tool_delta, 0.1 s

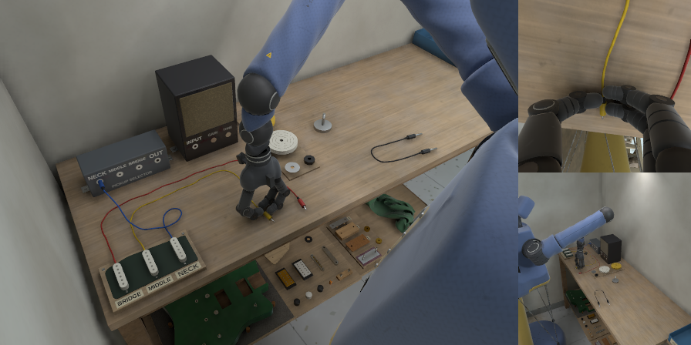R 11 818 661, 7 99 -11, 80 1 60, 1, tips 0 -15 159, 15 6 159, -15 12 160. Base. Camera 821, 0 71 70, 100 0 0

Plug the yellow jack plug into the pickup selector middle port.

R500500496500500500499t500504498i500499500m500498499 B500500500
